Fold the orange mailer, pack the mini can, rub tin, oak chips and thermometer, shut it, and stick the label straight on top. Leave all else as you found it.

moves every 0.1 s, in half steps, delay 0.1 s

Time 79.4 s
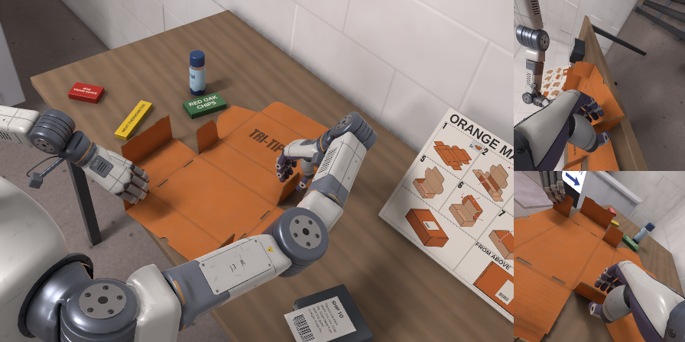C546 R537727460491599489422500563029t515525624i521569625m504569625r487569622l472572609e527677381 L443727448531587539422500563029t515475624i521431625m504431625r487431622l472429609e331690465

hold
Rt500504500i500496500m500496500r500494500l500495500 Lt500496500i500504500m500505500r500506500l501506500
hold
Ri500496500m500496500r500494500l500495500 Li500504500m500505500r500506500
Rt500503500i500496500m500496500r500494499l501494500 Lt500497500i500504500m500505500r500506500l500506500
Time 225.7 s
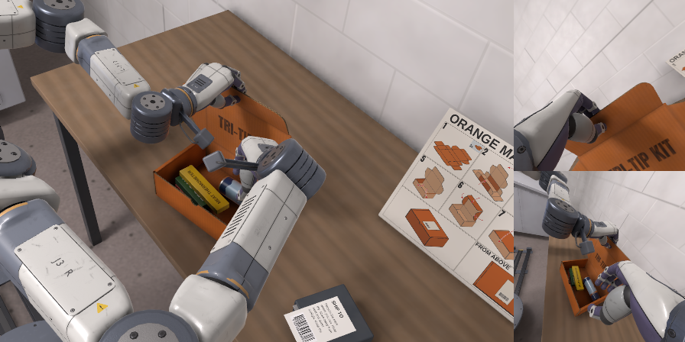C546 R505667405476596516499483599037t515521624i521573625m504573625r487574622l472576609e483622302 L502668464549568555455574450000t515459623i521447625m503447624r487446622l472442609e411644487

R545520517512524528500 L510562509523498478500t507460474m502510494r501507497e489570476
R543520518511524526500 L510564509524500476500e488570475
R542520517512526528500 L507558507526500478500e488564472
R540518515512526528500 L504554504527500476500t507459474m501510496r501505498e487564467
R539518514514526526500 L506554503526500478500e487562461
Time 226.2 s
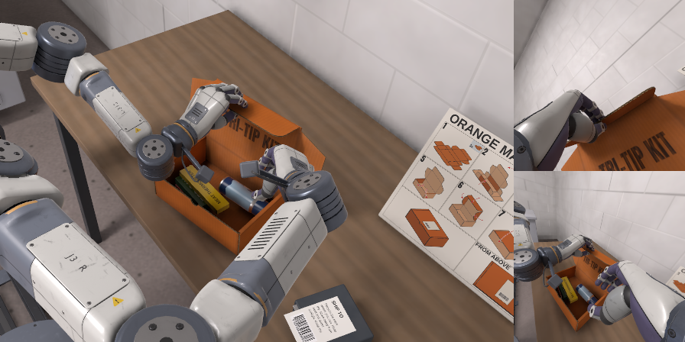C546 R514671409460585533525476594037t515521624i521573625m504573625r487574622l472576609e485624304 L503677466560542568472591468000t515459624i521447625m505446624r487447621l473445608e409659482

R539520514512526525500 L506556503526500478500e487562458
R540520515511526526500 L506558503525500479500e488558454
R540520515511524526500 L504556501520500481500e489552452
R529514510508516518500 L504546501511500491500e491536465
R514508505
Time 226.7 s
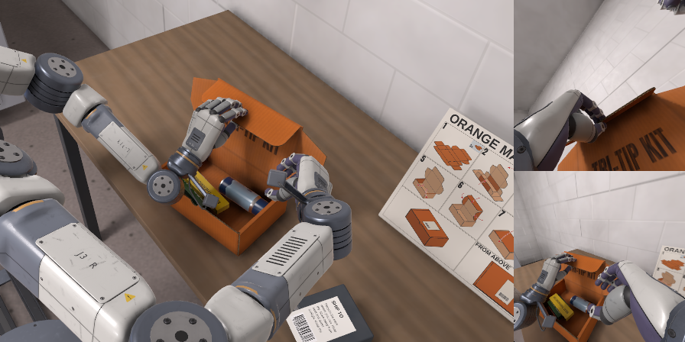C546 R522675413451571550549475584037t515521624i521573625m504573625r487574622l472576609e488627306 L504683467565510575494600492000t516457623i521444626m506443625r487444622l473445608e407672472

hold
hold
hold
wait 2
R509504502
R510506504
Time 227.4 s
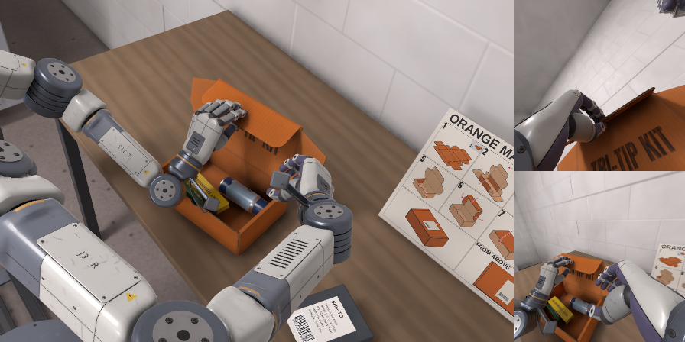C546 R523675413451570551550475583037t515521624i521573625m504573625r487574622l472576609e488627307 L504683466565507575495600494000t516457623i521444626m506442625r487444622l473445608e406673470

R510506504
hold
hold
R512506505502504504500t500503500i500498500m500497500r500497500l500497500 L504520501489502509500t505466480i498522489m499513494r501507497
R516510509503508508500t500505500i500499500m500499500 L503514500486502512500t502485494i499510497m499505498r501503499
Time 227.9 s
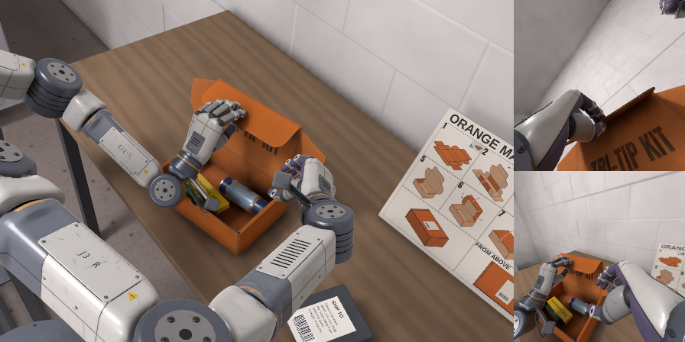C546 R524675414451570551550475583037t515521624i521573625m504573625r487574622l472576609e489627307 L504683466565507575495600494000t516457623i521444626m506442625r487444622l473445608e406673470

R519512512505510513500t501515497i499494499m500497499 L503508500484502515500t500501500i500499500m500499500r500499500l500499500
R519510512505510513500t500505499i500498500m500499500 L501504499484500515500t500503500i500497500m501497500r500497500l500497500e486506515
R517510511506510511500t501512497i500493499m500496499e503512506 L501498499486500512500t500505500i500496499m501496500r500496500l500495500
R515510511505510510500t499493502i500501501m500500501e502524504 L500492497489500509500t500517500i500488498m501489499r499484500l498487501e496502507
R513512509506512511500e499530501 L500488500489500509500t500516501i499487499m500486499r500485499l499487501e492504512
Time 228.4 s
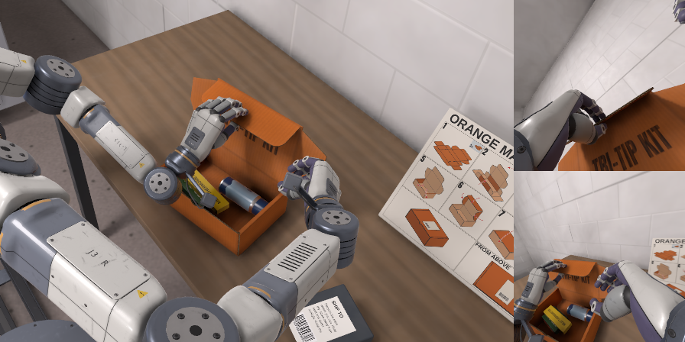C546 R527677416449564558559476577020t516533622i521567624m504569624r487571622l472573609e490629309 L503683466565519574487598485008t515461623i521438626m505438626r487439623l473441608e405674473

R525516515508518518500e499542504 L499478499485500513500i499489499m499487499r501487498l500489501e488506513
R538524524514528529500e500560511 L496462496480500519500m498491499r501499499l500495500e485504519
R547528532517534537500e498576517 L494448492474500522500i500501500m499501500r501503500l500497500e492492520
R548534536519538542500e494586521 L490442491473500524500i501504501m499506501r500504500l500499500
R548532536519540542500e491586524 L481442480478500518500m500507501
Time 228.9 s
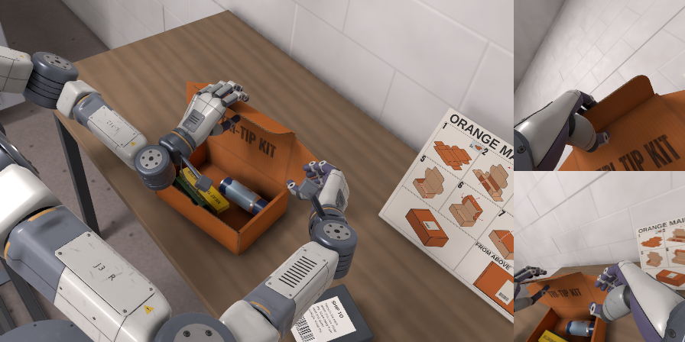C546 R535681422450546573577485562030t515524625i521569625m504570625r487571622l472573609e490641311 L502675464561540569474592470035t515476624i521427625m504424625r488428622l472428609e402674477

R548532536517540540500e488584527 L469448466486500512500
R538526530514532532500 L456456459490502505500i500501500
R522514517509518517500 L445462466490502499500
L429472489480504492500
L412482519465508484500
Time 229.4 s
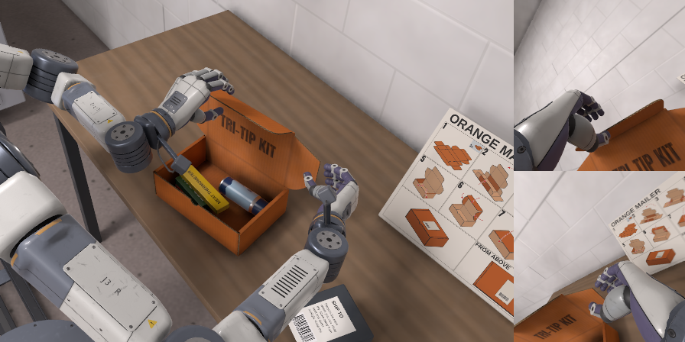C546 R544686429461526589592500540031t515524625i521569625m504570625r487571622l472573609e488658317 L492664457559552562468586459031t515476624i521430626m504430625r487429621l473428609e402672479

L400492544455510478500
L394498560449512475500
L392502564447512475500
L394502565445512477500e362536555
L406508563447512475500e356524550
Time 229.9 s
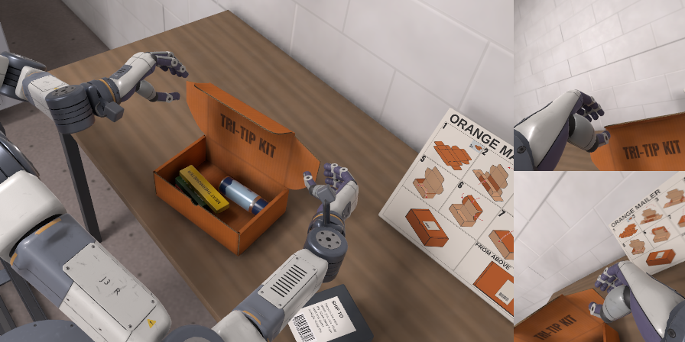C546 R544686429461526589592500540031t515524625i521569625m504570625r487571622l472573609e488658317 L468663467574559533477568431031t515476624i521430626m504430625r487429621l473428609e380683490

L425516564447514475500e355512543
L450530566447514475500e356504533
L476542570447514475500e369496524
L504556572447512475500e391492512
L527568574445512477500e422494502
